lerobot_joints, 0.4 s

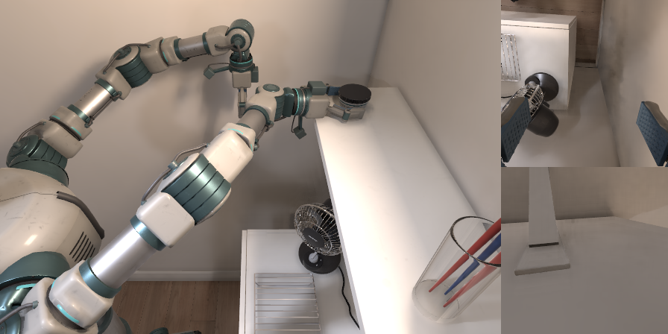R joints 118 -9 -125 49 -129 56 -87, 779 24 1444, 97 -18 -14, 18 98 0, 96. L joints 113 34 -96 64 -77 104 -171, 584 274 1332, 0 0 -100, 38 93 0, 96. Torso joints 529. Base. Camera 274 -533 1888, 28 68 -68, 92 -39 -2
{"right_j1.pos": 117.7, "right_j2.pos": -8.9, "right_j3.pos": -124.8, "right_j4.pos": 49.1, "right_j5.pos": -129.0, "right_j6.pos": 55.7, "right_j7.pos": -86.5, "right_grip.pos": 100, "left_j1.pos": 112.5, "left_j2.pos": 34.2, "left_j3.pos": -95.7, "left_j4.pos": 64.3, "left_j5.pos": -76.7, "left_j6.pos": 104.3, "left_j7.pos": -171.4, "left_grip.pos": 100, "t1.pos": 528.6, "forward.pos": 0.0, "left.pos": 0.0, "turn_left.pos": 0.0}

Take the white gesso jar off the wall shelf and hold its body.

{"right_j1.pos": 117.5, "right_j2.pos": -9.0, "right_j3.pos": -124.7, "right_j4.pos": 48.6, "right_j5.pos": -128.7, "right_j6.pos": 55.6, "right_j7.pos": -87.0, "right_grip.pos": 42, "left_j1.pos": 112.5, "left_j2.pos": 34.2, "left_j3.pos": -95.7, "left_j4.pos": 64.3, "left_j5.pos": -76.7, "left_j6.pos": 104.3, "left_j7.pos": -171.4, "left_grip.pos": 100, "t1.pos": 528.5, "forward.pos": 0.1, "left.pos": -0.1, "turn_left.pos": 0.0}
